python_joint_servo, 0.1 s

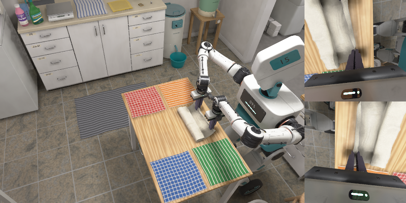R joints 116 65 -111 132 100 -84 -25, 334 -251 827, 0 0 -100, 100 0 0, 8. L joints 108 0 -100 102 106 -78 8, 326 -70 828, 0 0 -100, -100 0 0, 3. Torso joints 227. Base. Camera 1000 630 2077, -23 -62 -75, -94 34 1
right.servo_j([2.027, 1.127, -1.944, 2.302, 1.740, -1.473, -0.435])
right.gripper.move(0.008)
left.servo_j([1.893, 0.009, -1.740, 1.773, 1.857, -1.353, 0.136])
left.gripper.move(0.003)
torso.move(0.227)
base.move(0.000, 0.000, 0.000)

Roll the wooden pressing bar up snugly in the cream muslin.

right.servo_j([2.050, 1.114, -1.916, 2.279, 1.784, -1.505, -0.445])
left.servo_j([1.911, 0.017, -1.710, 1.749, 1.887, -1.390, 0.110])
left.gripper.move(0.000)
